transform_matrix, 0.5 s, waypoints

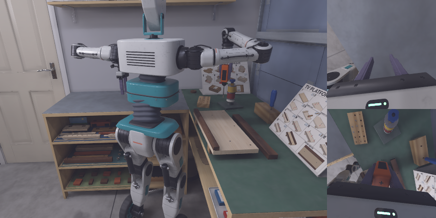R 397 -318 258, -1 -1 -100, -1 -100 1, 42. L 297 420 97, 0 0 -100, 96 27 0, 60. Base. Camera -904 -582 542, 82 45 -36, 47 -88 -2
right matrix: 1.000 -0.015 -0.009 0.397 -0.015 -1.000 -0.007 -0.318 -0.009 0.007 -1.000 0.258; gripper: 0.042
left matrix: -0.274 0.962 -0.002 0.297 0.962 0.274 0.002 0.420 0.002 -0.001 -1.000 0.097; gripper: 0.060
base: 0.000 0.000 0.000

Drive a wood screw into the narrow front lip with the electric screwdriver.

right matrix: 1.000 -0.015 -0.009 0.528 -0.015 -1.000 -0.007 -0.181 -0.009 0.007 -1.000 0.226; gripper: 0.032
left matrix: -0.274 0.962 -0.002 0.297 0.962 0.274 0.000 0.420 0.001 -0.002 -1.000 0.097
